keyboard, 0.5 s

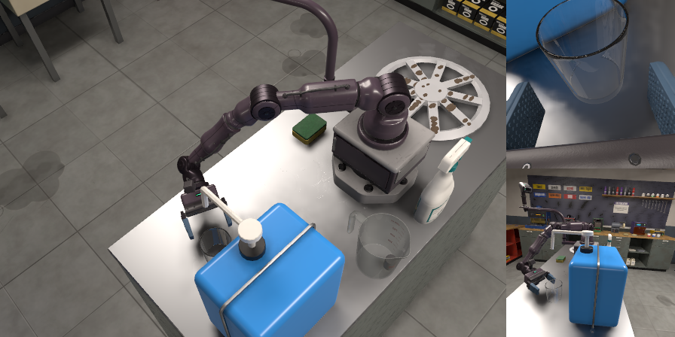R -179 1121 610, 32 31 -89, -94 0 -34, 94. Camera 2084, -5 82 58, 100 6 0

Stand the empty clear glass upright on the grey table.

> a13 r36 w38
